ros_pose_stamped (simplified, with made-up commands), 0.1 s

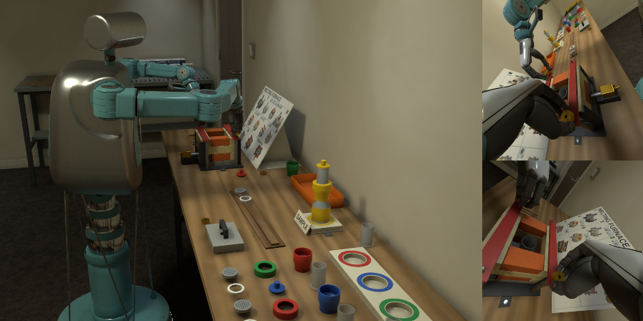R 536 109 154, 0 0 -100, 50 87 -1, 20, tips 16 28 124, 21 63 125, 4 62 125. L 417 299 153, 0 0 -100, -51 86 0, 20, tips 15 -26 124, 21 -62 125, 4 -60 125. Base. Camera 135 -1804 699, 20 92 -32, 98 -22 -1
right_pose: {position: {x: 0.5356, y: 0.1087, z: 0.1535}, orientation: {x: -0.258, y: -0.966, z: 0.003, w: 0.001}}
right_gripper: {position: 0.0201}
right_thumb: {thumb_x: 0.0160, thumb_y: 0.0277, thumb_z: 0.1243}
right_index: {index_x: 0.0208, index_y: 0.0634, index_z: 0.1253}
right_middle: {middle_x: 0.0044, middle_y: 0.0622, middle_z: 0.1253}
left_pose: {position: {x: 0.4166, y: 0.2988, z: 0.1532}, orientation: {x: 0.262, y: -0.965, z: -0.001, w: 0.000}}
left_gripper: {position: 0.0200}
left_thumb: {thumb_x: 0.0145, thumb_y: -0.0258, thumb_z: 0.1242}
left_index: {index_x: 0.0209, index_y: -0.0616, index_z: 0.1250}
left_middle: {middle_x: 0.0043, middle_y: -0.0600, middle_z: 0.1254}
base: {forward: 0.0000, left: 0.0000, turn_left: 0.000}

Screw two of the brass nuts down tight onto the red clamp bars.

right_pose: {position: {x: 0.5353, y: 0.1083, z: 0.1537}, orientation: {x: -0.258, y: -0.966, z: 0.003, w: 0.001}}
right_gripper: {position: 0.0054}
right_thumb: {thumb_x: 0.0157, thumb_y: 0.0345, thumb_z: 0.1229}
right_index: {index_x: 0.0206, index_y: 0.0592, index_z: 0.1242}
right_middle: {middle_x: 0.0039, middle_y: 0.0583, middle_z: 0.1240}
left_pose: {position: {x: 0.4166, y: 0.2985, z: 0.1537}, orientation: {x: 0.262, y: -0.965, z: -0.001, w: 0.000}}
left_gripper: {position: 0.0051}
left_thumb: {thumb_x: 0.0161, thumb_y: -0.0356, thumb_z: 0.1221}
left_index: {index_x: 0.0202, index_y: -0.0542, index_z: 0.1226}
left_middle: {middle_x: 0.0038, middle_y: -0.0577, middle_z: 0.1246}
base: {forward: 0.0000, left: -0.0002, turn_left: 0.000}
